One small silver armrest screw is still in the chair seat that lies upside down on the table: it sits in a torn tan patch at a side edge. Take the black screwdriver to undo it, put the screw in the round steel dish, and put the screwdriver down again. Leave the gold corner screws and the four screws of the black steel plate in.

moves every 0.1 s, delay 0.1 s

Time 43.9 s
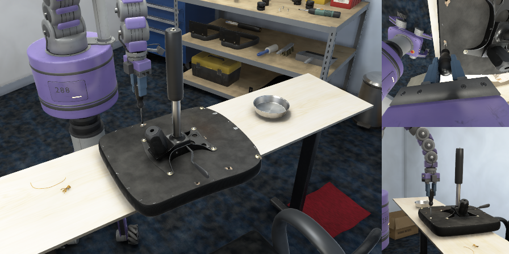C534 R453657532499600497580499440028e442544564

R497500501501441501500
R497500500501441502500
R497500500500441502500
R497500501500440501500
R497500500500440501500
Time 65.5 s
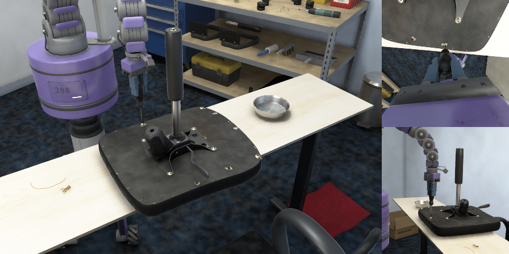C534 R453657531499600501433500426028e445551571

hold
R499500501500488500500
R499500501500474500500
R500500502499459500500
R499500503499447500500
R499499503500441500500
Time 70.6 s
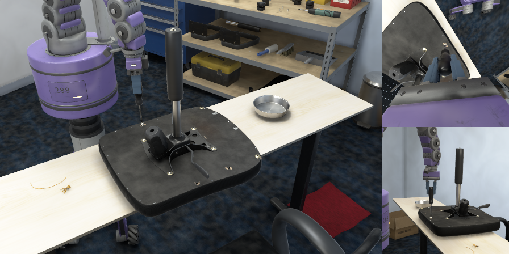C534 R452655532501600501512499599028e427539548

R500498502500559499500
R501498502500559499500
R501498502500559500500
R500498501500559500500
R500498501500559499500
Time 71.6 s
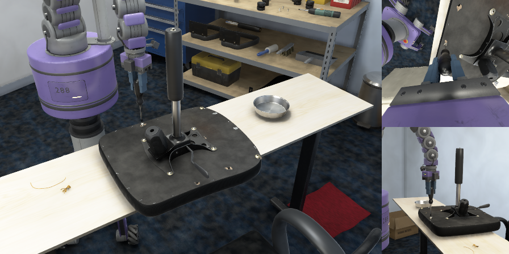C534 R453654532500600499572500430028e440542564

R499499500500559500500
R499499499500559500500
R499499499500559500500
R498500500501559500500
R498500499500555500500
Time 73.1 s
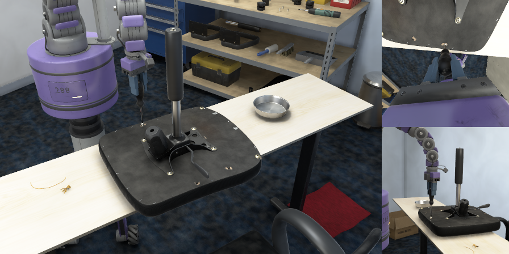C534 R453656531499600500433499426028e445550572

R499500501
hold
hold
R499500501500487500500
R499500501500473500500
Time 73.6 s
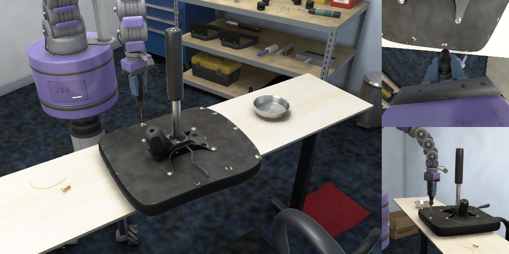C534 R453656531499600500439499421028e445550571

R499500502499459500500
R499500503499448500500
R499500502500442500500
R499499502500441500500
R498499502500441500500
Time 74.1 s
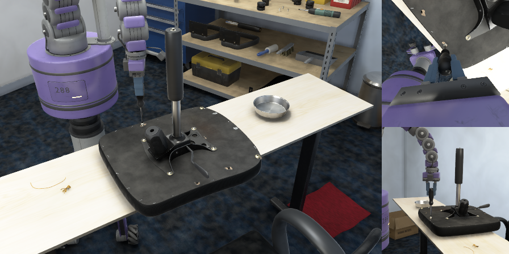C534 R454656531499600499528499404028e443545567

R498499502500441500500
R497499502500442500500
R497499502500442500500
R497499501500441501500
R498499501500441501500
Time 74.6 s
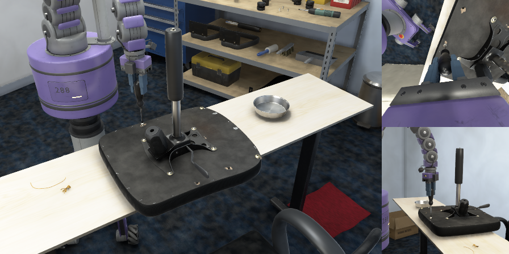C534 R453656532501600498598498480028e437541559

R497499500500441501500
R497499500500441501500
R498499500500442501500
R498499500500442501500
R498499500500441501500
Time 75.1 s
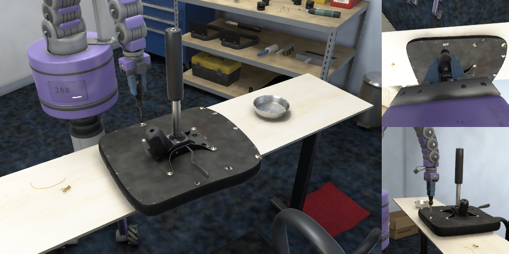C534 R453656532501600500562499578028e431540550

R498499499500441500500
R498499499500442500500
R499499499499442500500
R499499499499441500500
R500499499499441500500
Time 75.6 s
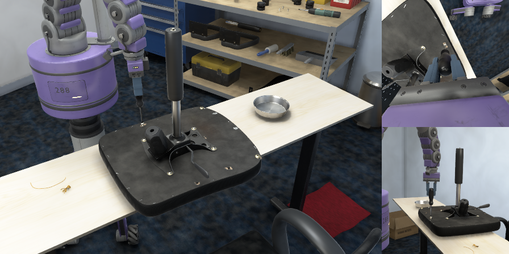C534 R453656532501600501458499591028e424541543

R500499499500442500500
R500499500499442500500
R500499500499442500500
R500499500499441499500
R499499501500441499500
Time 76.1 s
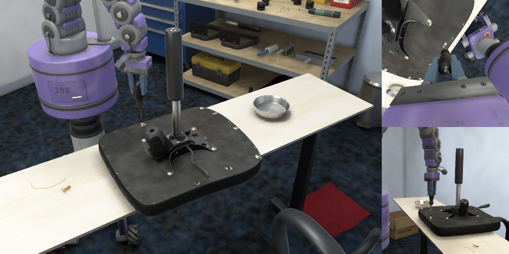C534 R454656531499600501400499505028e418545537

R500499501500442500500
R500499501499441500500
R500499501500445500500
R499499501500466500500
R499499501500488500500
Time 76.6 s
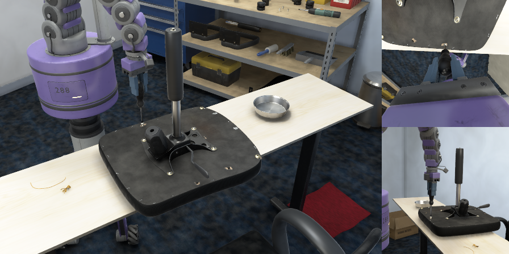C534 R454656531498600500437499422028e414549535

hold
R499499501500500500500
R499499501500501500500
R499495501499508500500
R498492500499518500500
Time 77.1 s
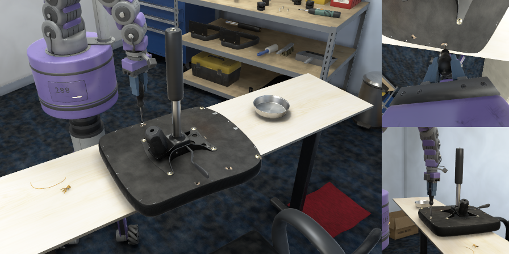C534 R454656531498600500435499424028e414548535

R498493500500535499500
R498496501500551499500e504494502
R498497500500558500500e508493503
R498498501500559500500
R498498501500559499500
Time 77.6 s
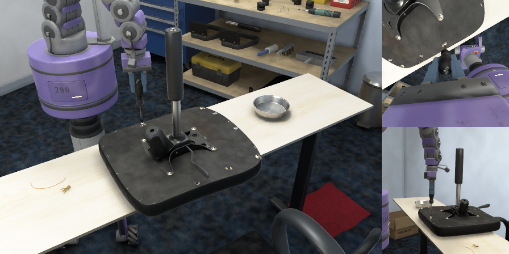C534 R454654531499600501400499503028e417544537

R497498502500559499500
R497498502500559500500
R498498502500559500500
R498498502500559500500
R498498502500559499500
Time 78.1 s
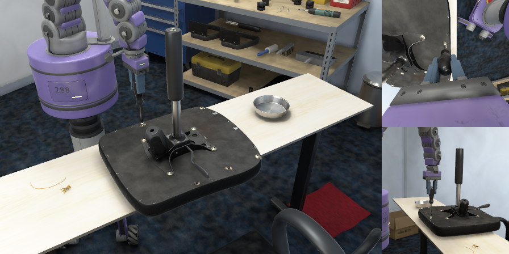C534 R453654531500600501457499590028e423540543

R498498502500559499500
R499498503500559500500
R500498502500559500500
R500498502500559499500
R500498501500560499500
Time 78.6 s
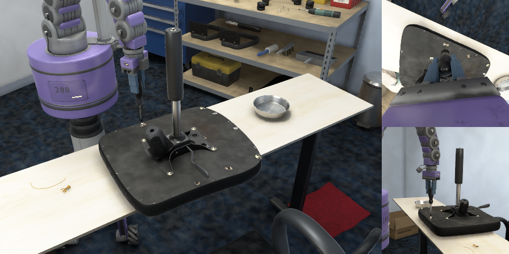C534 R453654532501600500562499578028e430538550

R500498502500559499500
R501498501500559499500
R501498501500559500500
R501499501501559500500
R501499501500559499500
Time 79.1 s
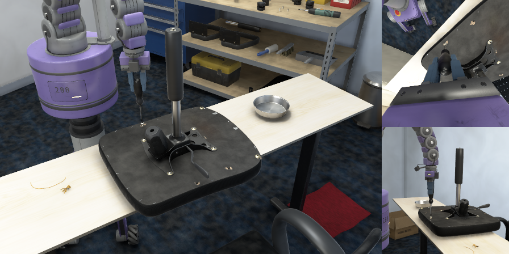C534 R453654532501600499598499479028e436539559

R500498501500559499500
R499498501500560500500
R500499500501559500500
R500499499501559500500
R499499500500559500500
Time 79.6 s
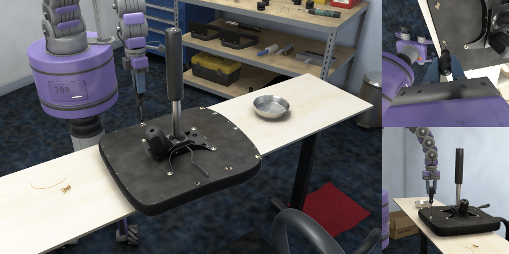C534 R454654531499600499525499403028e442544567

R498499500500559500500
R498500500500560500500
R498500499500556500500
R499500500500535499500
hold
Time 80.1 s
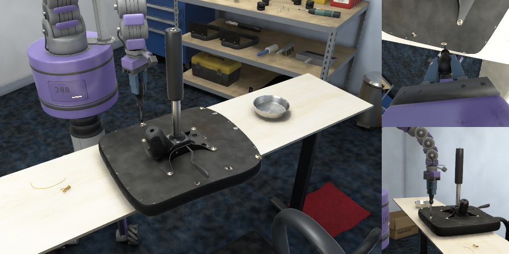C534 R453655531499600500435499424028e445549572

R499498500500502500500
hold
R499498501
hold
R499500501
R499501501
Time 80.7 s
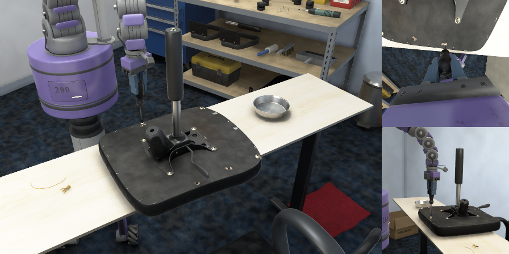C534 R453655531499600500433499425028e445550572

R499502501
R499502502
R498501501
R498500501
hold
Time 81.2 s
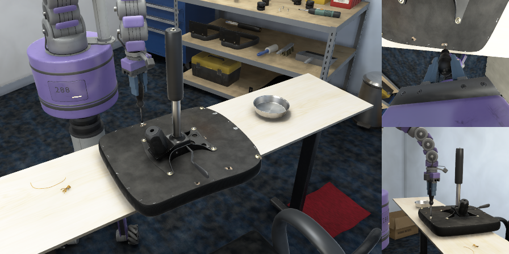C534 R453656531499600500433499425028e445550572

R499500501500500500500
R499500501500498500500
R499500501500488500500
R499500502500475500500
R499500502500459500500
R499500503500447500500
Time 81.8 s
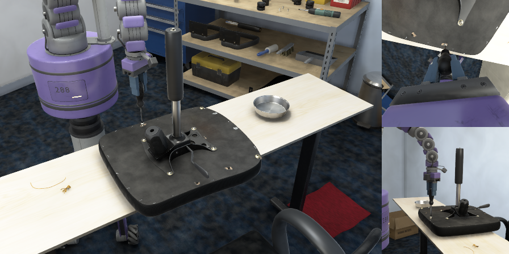C534 R454656531499600499455499411028e445548570

R499500503500442500500
R498500503500441500500
R498500502501441500500
R498499502501441500500
R497499502500442500500
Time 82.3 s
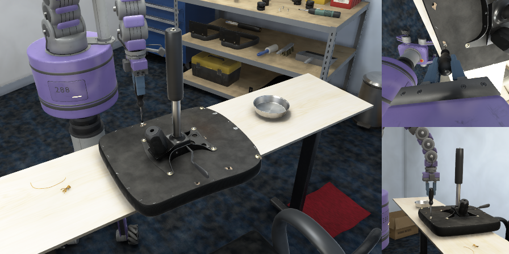C534 R454656532500600499557499418028e441543563

R497499502500441501500
R498499501500441501500
R497499501501441501500
R497499501500442501500
R497499501500441501500
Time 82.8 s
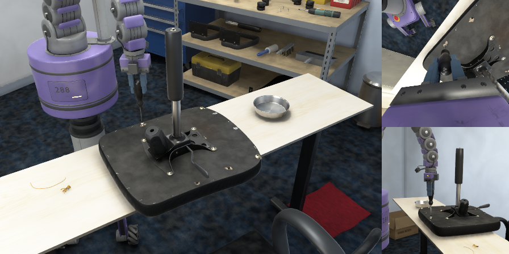C534 R453656532502600499599499513028e434540555

R497499500500441501500
R497499500500442501500
R498499500500441501500
R498499500500441501500
R498499499500441501500
